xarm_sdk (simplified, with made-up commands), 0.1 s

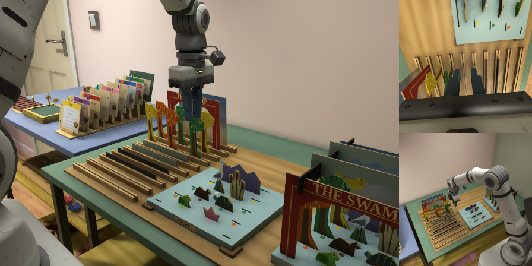R 583 162 167, 0 0 -100, -100 -3 0, 20. Base. Camera 21 -421 411, 67 66 -34, 70 -71 -1
arm.set_servo_cartesian([583.2, 162.1, 166.6, -180.0, -0.3, -88.3])
arm.set_gripper_position(152)
base.move(0.0, 0.0, 0.0)

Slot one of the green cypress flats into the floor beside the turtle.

arm.set_servo_cartesian([589.3, 177.7, 170.0, -179.9, 0.0, -88.3])
